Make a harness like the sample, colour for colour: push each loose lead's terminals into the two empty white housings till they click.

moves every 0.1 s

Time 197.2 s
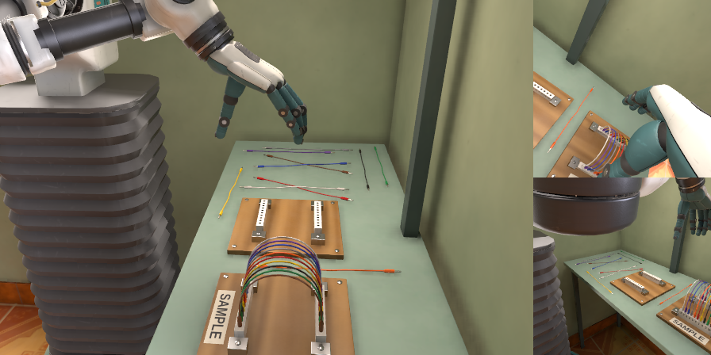C526 R497561409500600500600500496096t515488623i521606624m504606625r487607622l472604602e396531389

R501498502
Rm500498500
Ri498500500m500481499r500489501l500498501
Ri496500500m500456485r500458494l502476507
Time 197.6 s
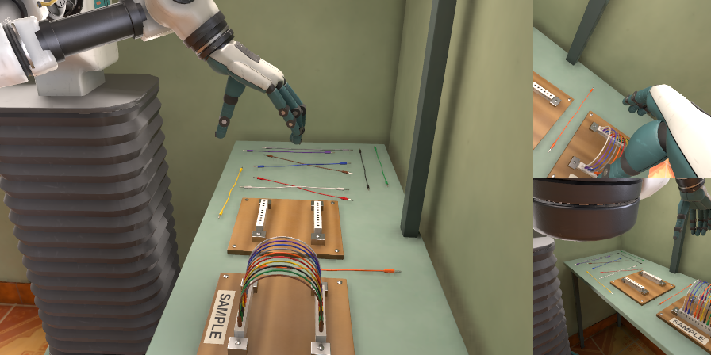C526 R497561409500600500600500496096t515488623i520606624m504593625r487599622l472602603e397532389

Ri495500500m502445462r502437467l506446496
Rm502460457r503450448l507439468
Ri498500500m502483470r502478457l505462455
Rm501496487l501489465
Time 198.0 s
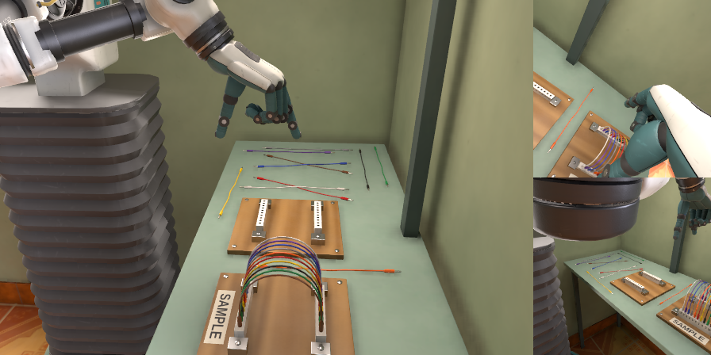C526 R497561409500600500600500496071t515488623i516605624m506544580r490540572l479537570e397532389

Rm500499494l500501487
Rm500500495r500500498l501500496
R500500501r500500498l501500498
R500503501498499500500r500500498e499500500
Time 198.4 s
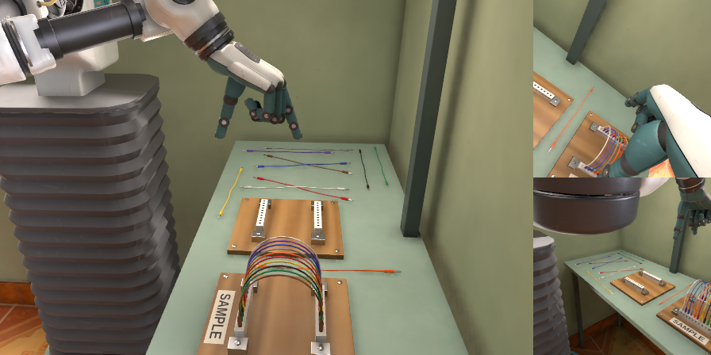C526 R497562409500600500600500496072t515488623i515606624m506544574r490539569l479538562e396531389

R498509500495497501500r500500498e500512502
R496516500492495502500l500501499
R494523499488494502500
R491527498485493503500r500501499l500501499
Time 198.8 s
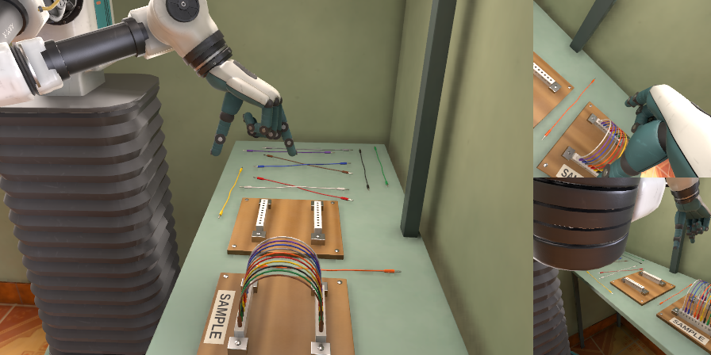C526 R495570407498599486600502503072t515488623i515606624m506544574r490540567l479539561e396538391

R488530498483492504500
R485531499482492504500
R481531499481493505500
R477529498481493506500
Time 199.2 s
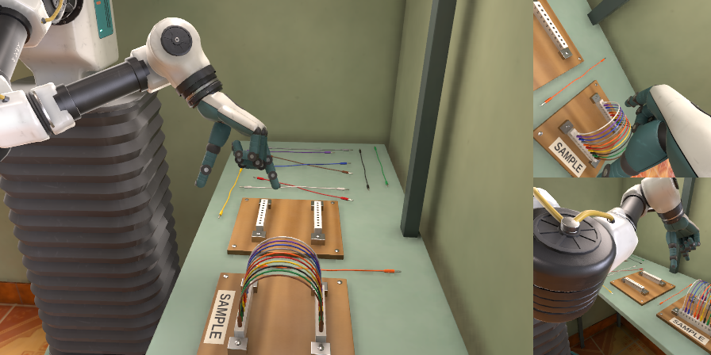C526 R488582405495592462599511512072t515488623i515606624m506544574r490540566l479539560e394555398

R474527498481495507500
R472523499482496507500
R470519500484498508500
R469515500485499509500
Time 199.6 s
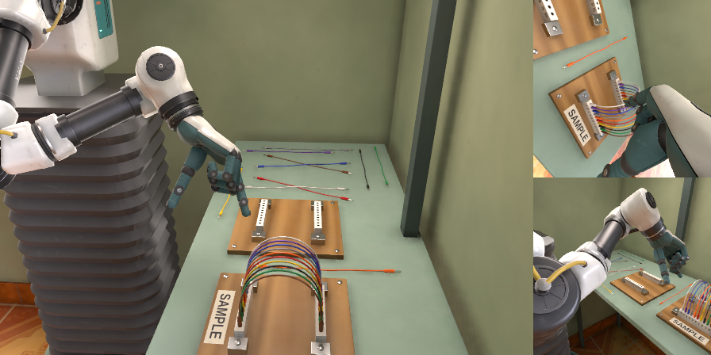C526 R476591403488580441596524513072t515488623i515606624m506544574r490540566l479539560e387570408

R471512501487500508500
R474509502489500507500
R478505502492501506500
R484503502494501505500
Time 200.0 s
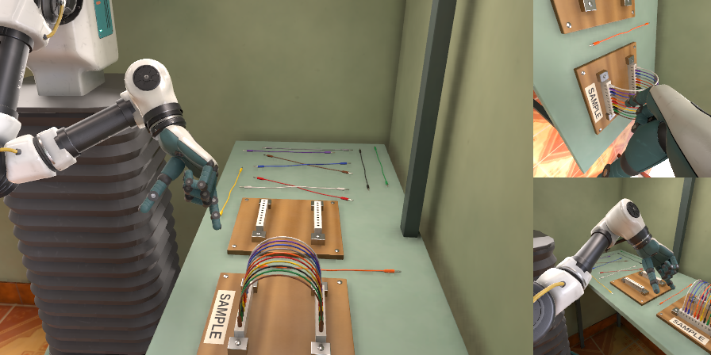C526 R465594403481569430594534508072t515488623i515606624m506544574r490540566l479539560e381579418

R491501502497501503500
hold
R500499501
hold
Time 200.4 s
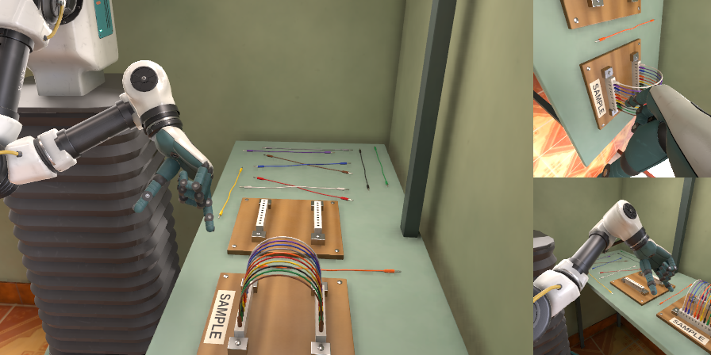C526 R463595403479568429593536507072t515488623i515606624m506544574r490540566l479539560e380581420

hold
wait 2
R501498502
R502497503
hold
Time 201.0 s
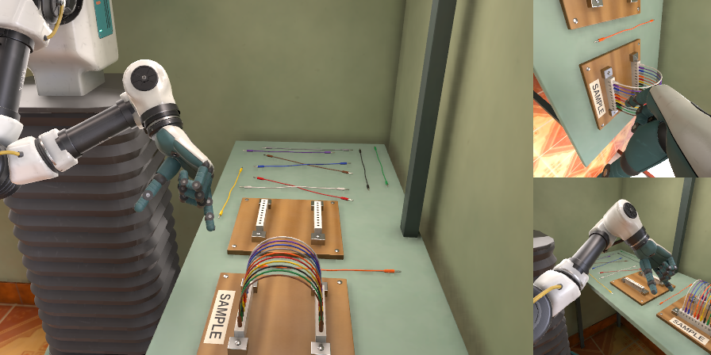C526 R464594403479568429593536507072t515488623i515606624m506544574r490540566l479539560e381581421

hold
R501499502
hold
hold
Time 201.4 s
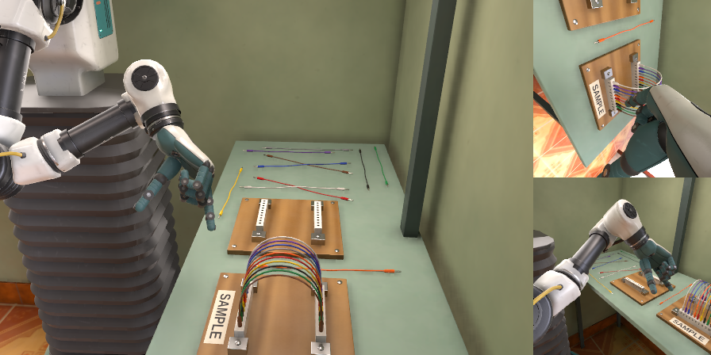C526 R464595404479568429593536507072t515488623i515606624m506544574r490540566l479539560e381582422

B500500502
B498499509
B496497520
B494494531
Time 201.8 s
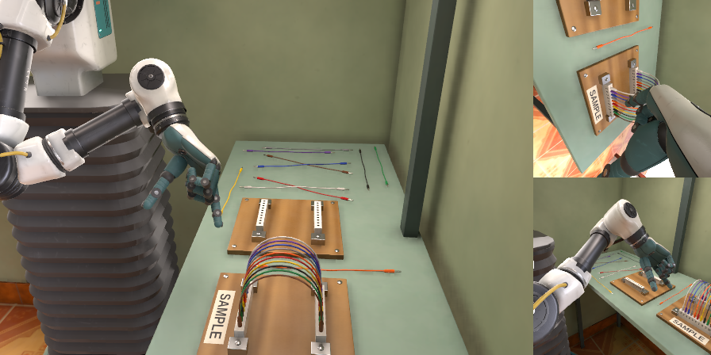C526 R467594406482568429593536511072t515488623i515606624m506544574r490540566l479539560e383582421

B493493541
B491491551
B489490559
B488489565
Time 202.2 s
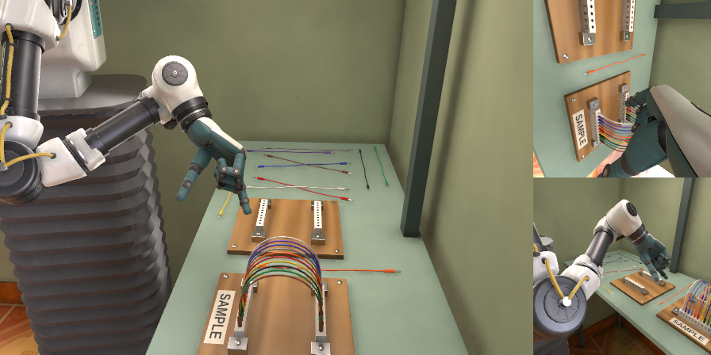C526 R480595416494568427590536526072t515488623i515606624m506544574r490540566l479539560e394582417

B487488571
B487487575
B487486577
B486486577
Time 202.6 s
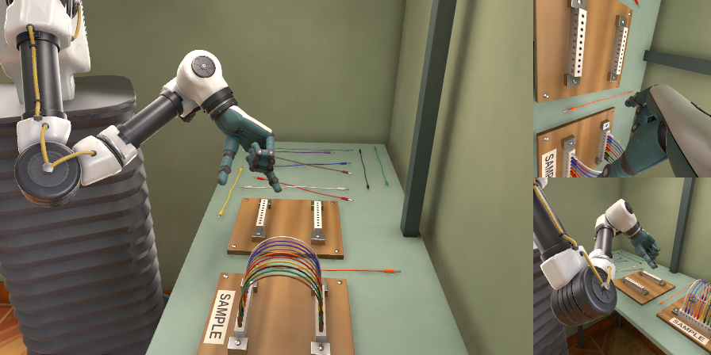C526 R494594434511568427581536546072t515488623i515606624m506544574r490540566l479539560e410582415

B486487578
B487487576
B488488570
B488489564
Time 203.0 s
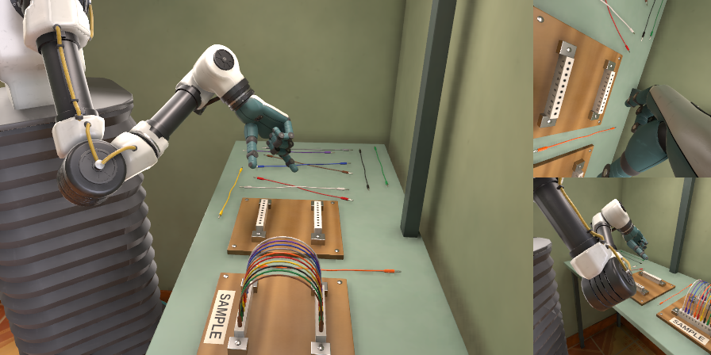C526 R504595454527568432569536563072t515488623i515606624m506544574r490540566l479539560e426582417

B489490558
B491491550
B493493540
B495495531
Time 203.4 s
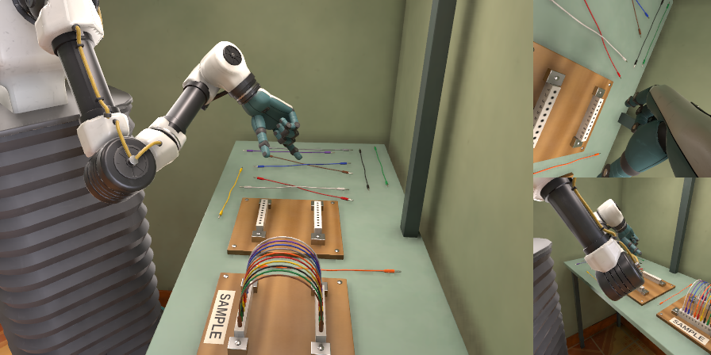C526 R508595467536568436560536572072t515488623i515606624m506544574r490540566l479539560e437582420

B497497519
B498499508
hold
hold
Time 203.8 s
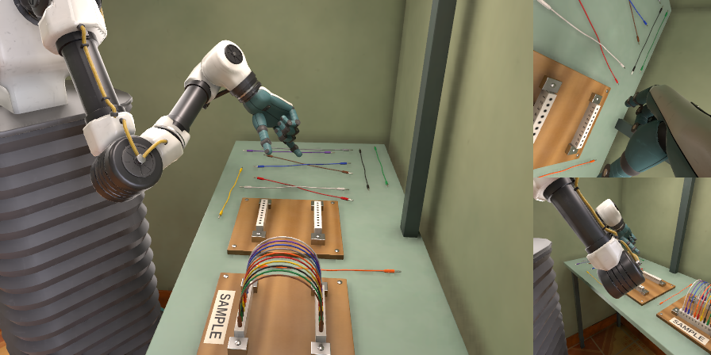C526 R509594470538568437558536573072t515488623i515606624m506544574r490540566l479539560e439582422

hold
hold
R503508510504501503500t500504501i500496501
R507517520508503506500t500512501i500489501
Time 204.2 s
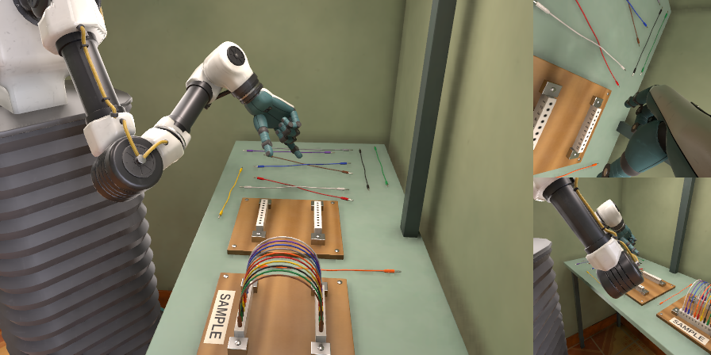C526 R509597472535571439558535574068t515490624i515602625m506544574r490540566l479539560e439583422

R509524530512504509500t500512501i500487501
R510526536514503510500t500511499i500487495
R509526541516503511500t500510493i500487487
R507524544516503511500t500512486i500487483
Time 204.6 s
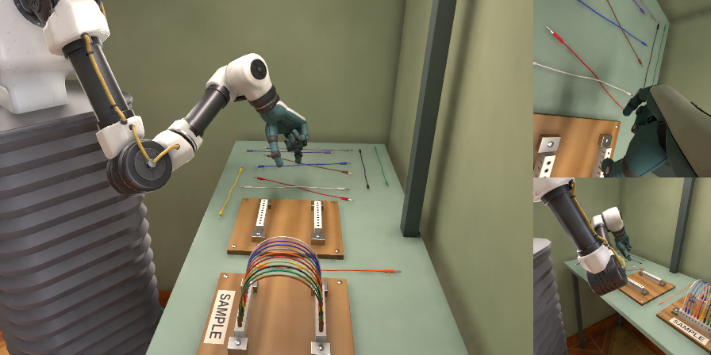C526 R513608487521586453557528577041t515507621i516582616m506544574r490540566l479539560e440589436

R504521547516502511500t501511484i501490488
R503518549516501510500t501512489i501490495
R501514550516500510500t501512494i501490499
R499511551516500510500t501510498i502489500
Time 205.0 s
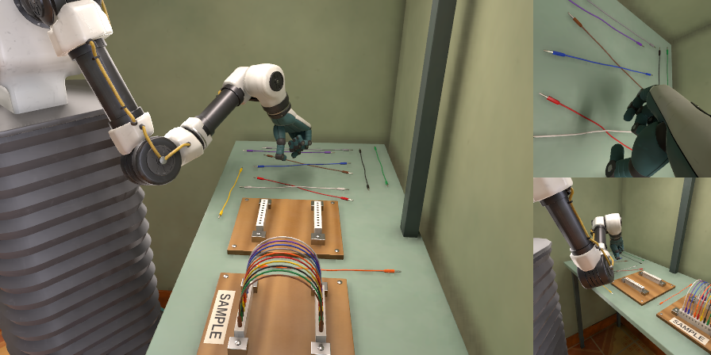C526 R514616508506596473554519582019t517522607i517569608m506544574r490540566l479539560e441592452

R497507552515500510500t501509499i501495500
R496504553515500509500i501496500
R494501553514499509500t500505500i500498500
R493499553514499509500t500498499i501493497m500500499r500500499l500500499
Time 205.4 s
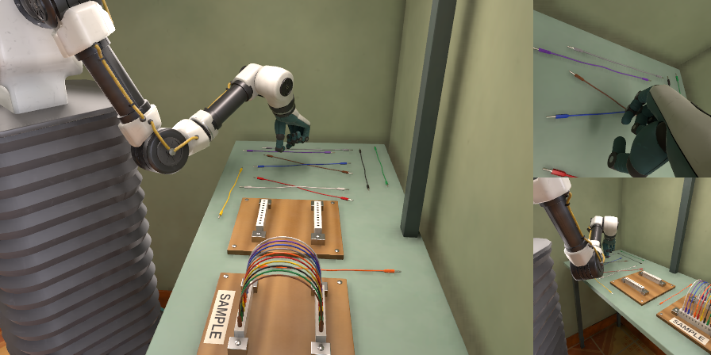C526 R512619530493599493552510585008t517530606i518564608m506544574r490540566l479539560e443592466

R492498551513499508500t500498500i500499500m500500501
R491499547512498507500t500502499i500496499m500500499
R491504539510498506500t501511496i501492496m500500497r500500497l501500498
R493510529508499505500t500501500i499500500m500500501r500500501l501500500
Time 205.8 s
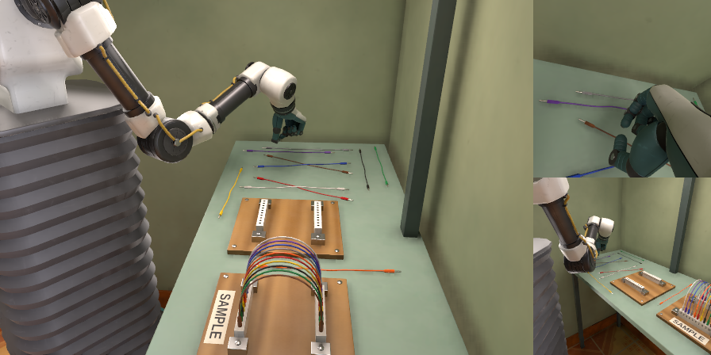C526 R508620549482598508549502587000t518534604i519556605m506543572r490540564l479539558e443590478

R495514518505500503500t500498502i499505502m500500502r500500501l500500501
R496514509
R498508503501500500500
hold
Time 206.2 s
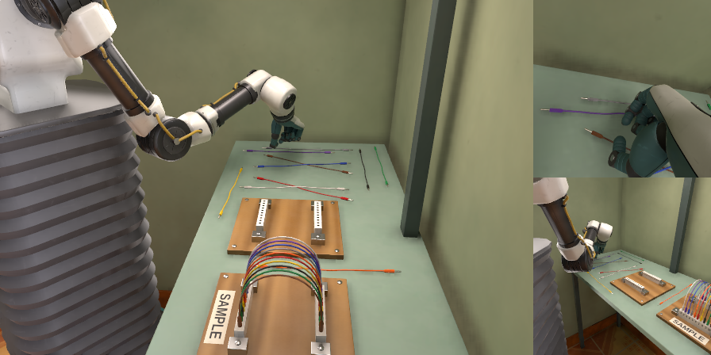C526 R508625552480597511549500587008t518530607i518563608m506543574r490540566l478539560e442590481

hold
hold
R498499500
hold
R496502502
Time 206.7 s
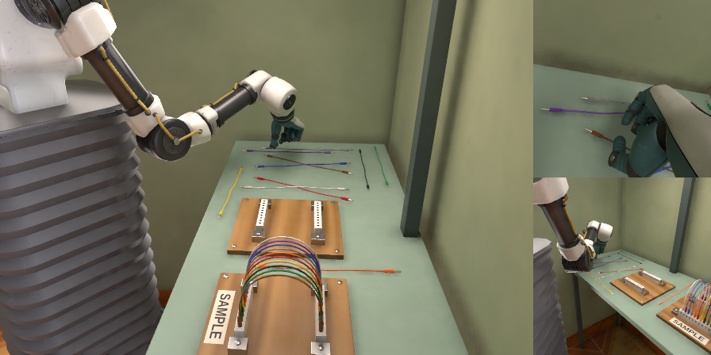C526 R507625552480597511549500587008t518530607i518563608m506543574r490540566l478539560e442590480

R492508504
R487515506
R486518507500499500500
R488516506
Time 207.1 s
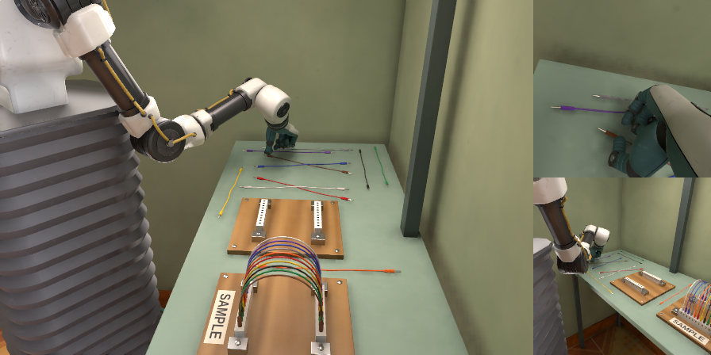C526 R503632555480597511548500588008t518530607i518563608m506543574r490540566l478539560e438591482

R492513503
R495509501
R498506500
R499503500
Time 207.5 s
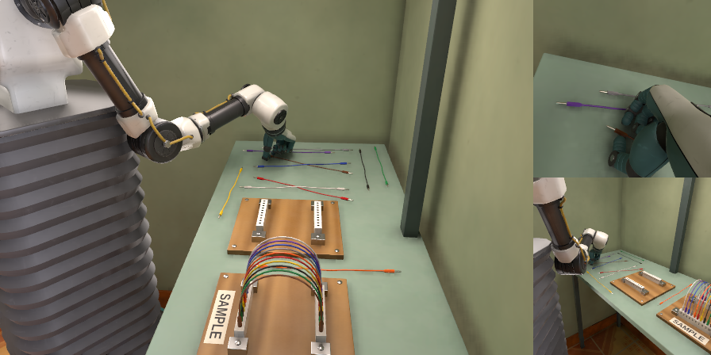C526 R502636555480597511548500588008t518530606i518563608m506543574r490540566l478539560e436592482

hold
hold
Rt500505500i501495500
hold
Ri501495500
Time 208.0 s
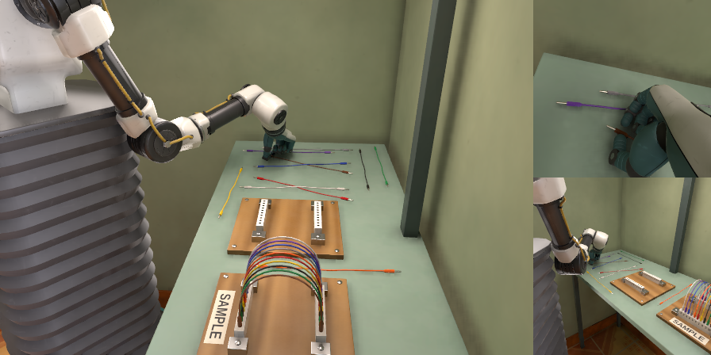C526 R502636555480597511548500588003t518534606i519560608m506543574r490540566l478539560e436592483

Ri500495500
Ri500495500
Rt499497500i500495500
Ri501495500
